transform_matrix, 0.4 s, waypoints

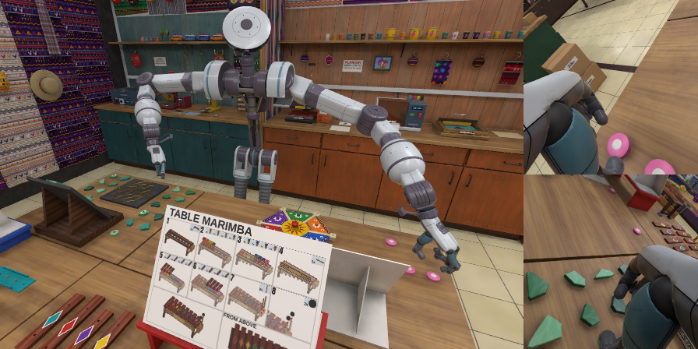R 422 -350 916, 1 0 -100, 74 67 0, 31, tips 24 22 136, 24 94 137, 9 54 93. L 567 929 858, 0 -1 -100, -59 -81 1, 32, tips 24 -22 137, 24 -94 138, 8 -54 93. Base. Camera 1439 609 1536, -85 -32 -43, -35 94 1
right matrix: -0.673 0.740 0.007 0.422 0.740 0.673 -0.004 -0.350 -0.008 0.002 -1.000 0.916; gripper: 0.031; thumb: 0.024 0.022 0.136; index: 0.024 0.094 0.137; middle: 0.009 0.054 0.093
left matrix: 0.809 -0.588 -0.001 0.567 -0.588 -0.809 -0.006 0.929 0.003 0.006 -1.000 0.858; gripper: 0.032; thumb: 0.024 -0.022 0.137; index: 0.024 -0.094 0.138; middle: 0.008 -0.054 0.093
base: 0.000 0.000 0.000

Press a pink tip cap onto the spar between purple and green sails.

right matrix: -0.673 0.740 0.007 0.422 0.740 0.673 -0.004 -0.350 -0.008 0.003 -1.000 0.915; index: 0.024 0.093 0.137; middle: 0.009 0.055 0.093
left matrix: 0.866 -0.500 -0.008 0.564 -0.500 -0.866 0.010 0.943 -0.011 -0.005 -1.000 0.842; thumb: 0.024 -0.022 0.136; index: 0.023 -0.095 0.138
